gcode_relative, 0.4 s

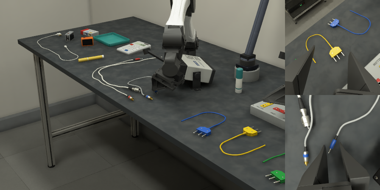R 383 -108 824, 1 -31 -95, -95 -30 8, 31. L 292 361 916, 74 -42 -53, -65 -64 -40, 75. Camera 1372 1274 1544, -51 -76 -40, -82 57 -3

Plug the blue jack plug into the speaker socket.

T1 G91 G1 X3.2 Y1.0 Z24.5 A5.7 B-5.3 C-22.7 S30.0
